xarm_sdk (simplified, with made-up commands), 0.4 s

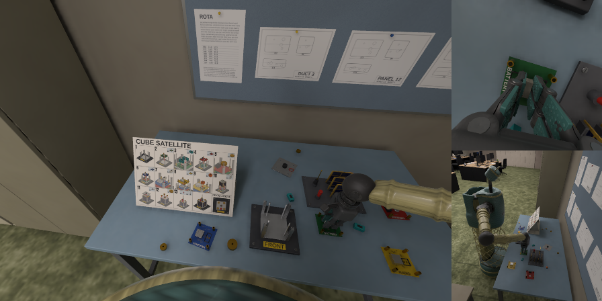R 590 -262 26, 0 1 -100, 99 16 1, 13. Base. Camera 129 24 744, 70 22 -68, 30 -95 0
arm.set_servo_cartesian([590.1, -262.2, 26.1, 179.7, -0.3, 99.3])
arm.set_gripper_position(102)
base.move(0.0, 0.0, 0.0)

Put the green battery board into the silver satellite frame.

arm.set_servo_cartesian([589.7, -260.9, 53.6, 179.7, -0.3, 99.3])
arm.set_gripper_position(1)
